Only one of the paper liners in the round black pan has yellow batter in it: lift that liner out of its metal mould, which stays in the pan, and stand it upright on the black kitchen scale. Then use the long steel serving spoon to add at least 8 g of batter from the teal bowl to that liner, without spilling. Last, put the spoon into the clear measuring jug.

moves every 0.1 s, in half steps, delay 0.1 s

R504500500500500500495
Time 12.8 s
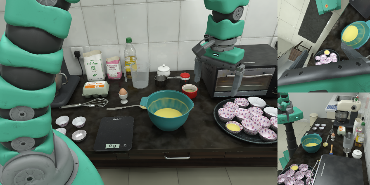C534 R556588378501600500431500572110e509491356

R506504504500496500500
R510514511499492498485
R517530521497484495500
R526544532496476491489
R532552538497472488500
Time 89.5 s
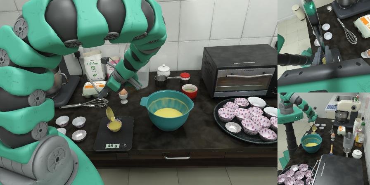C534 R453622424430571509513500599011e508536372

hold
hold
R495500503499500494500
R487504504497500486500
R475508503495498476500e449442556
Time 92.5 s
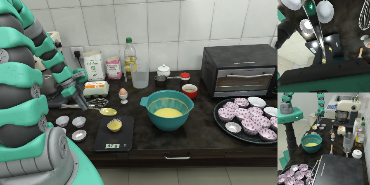C534 R432641428535593489516505599011e400525412

R508460547501492497500
R509454560499490498500
R513452572499488498500e518482523
R517458576501488497500e520488528
R521468579504488498500
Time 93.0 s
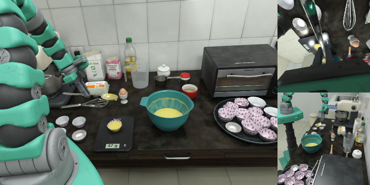C534 R434629445538592492507505600011e405519417

R526480581504488498500
R529488586503488501500
R531494583504490503500
R530494585505490502500
R530494585505488502500
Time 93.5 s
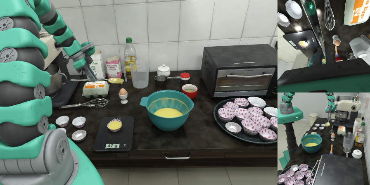C534 R440625466538592497498504600011e413520425

R532498584505488502500
R532498584505490502500
R532496584504488503500
R531496587504488503500
R533496586505488502500
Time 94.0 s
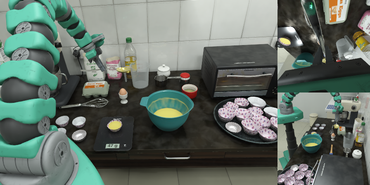C534 R448623489536593503488501599011e424527437

R533496586505488502500
R531496583506490504500
R533496573509492509500
R536494560513496514500
R534492537516500519500
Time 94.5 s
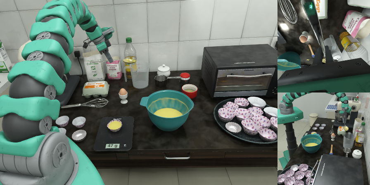C534 R457621514530595512479495598011e438539448

R526492516518504523500
R523490507515504522500
R516494501511504517500
R509496505507502510500
R503496501
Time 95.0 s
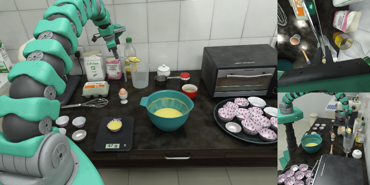C534 R463620518515596522483480597011e448535446

hold
hold
hold
hold
hold
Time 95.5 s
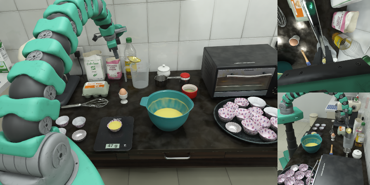C534 R463619518513596524484478596011e448534446

hold
hold
hold
hold
R505496502504504505500
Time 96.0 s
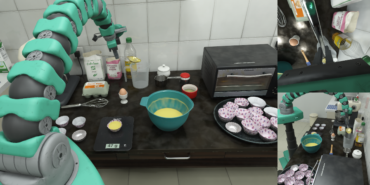C534 R463620518513596524484479596011e448534446

R506496504510506511500
R509496505513510518500
R511494508516512523500
R513492509519514524500
R516494506519514526500
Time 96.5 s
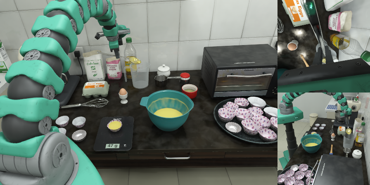C534 R465619519501594533496467594011e456532442

R516496501517514525500
R518494505519514524500
R518496505518514527500
R524500504514514529500
R528502507510514529500
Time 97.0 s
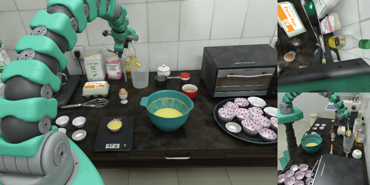C534 R468618521486587548516454587011e466532437

R529504510506514530500
R533508508504512531500
R537516507504512531500e535562503
R540526509503510530500
R539536508500506527500
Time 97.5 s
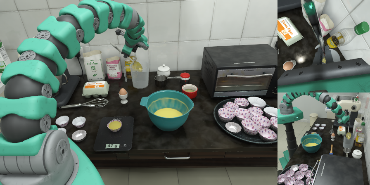C534 R477621523466576556542459581011e481547436

R539546508496504524500
R535546508497502521500
R525538506498500514500
R517530503499500507500
R511528499500500504500
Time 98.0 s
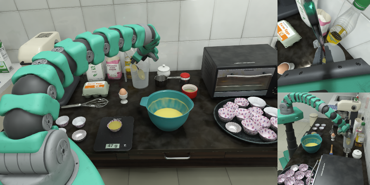C534 R485632525454570555550469581011e488566439

R511524499
R510524502501502502500
R507522501
R506512499
R504500498500500500512
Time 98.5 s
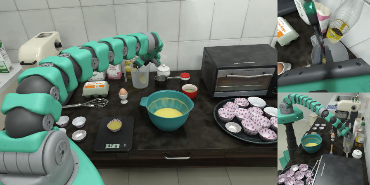C534 R488640526453569555551471581011e490575440

hold
hold
hold
hold
hold
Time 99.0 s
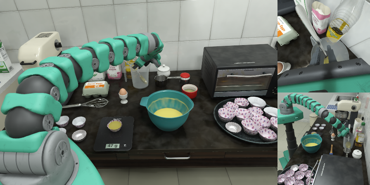C534 R488639526453569555551471581023e490575440

hold
R508488494
R514478487500500500503
R519466480e502480490
R522460476498498501507e507474488
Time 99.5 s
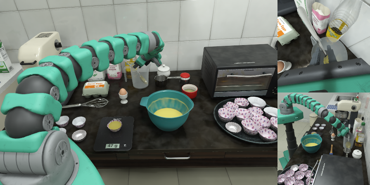C534 R489637524453569555551471581023e491572439

R527450473e513464485
R526438472500500500505e509448482
R522436463498496496500e506444479
R522432454495492494500e506438479
R512440447491486486500e491436482
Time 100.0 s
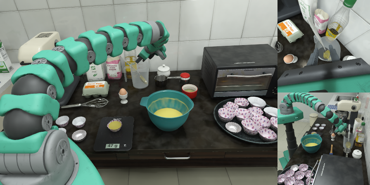C534 R495623516453570554550471581035e494560433

R503450443488482479500
R495460440485478478500
R494464443485478478500
R498476454487482482500
R499480470491488486500
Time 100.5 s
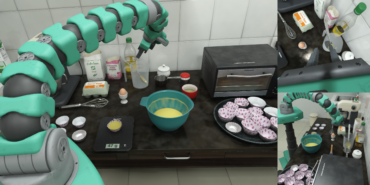C534 R495610501459582539531472591035e490541427

R503492483495494494500
hold
R504498500
hold
hold
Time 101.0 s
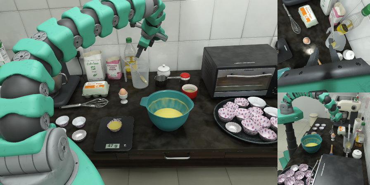C534 R495608497462586534524474593035e488537426

hold
hold
hold
hold
hold
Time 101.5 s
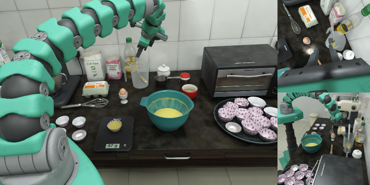C534 R495608497462586534524474593035e488537426

hold
hold
hold
hold
hold
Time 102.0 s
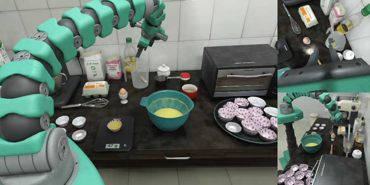C534 R495608497462586534524474593035e488537426

hold
hold
hold
hold
hold
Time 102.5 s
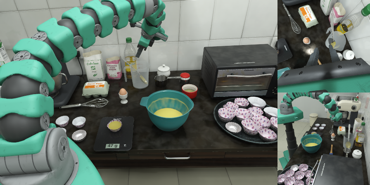C534 R495608497462586534524474593035e488537426

done
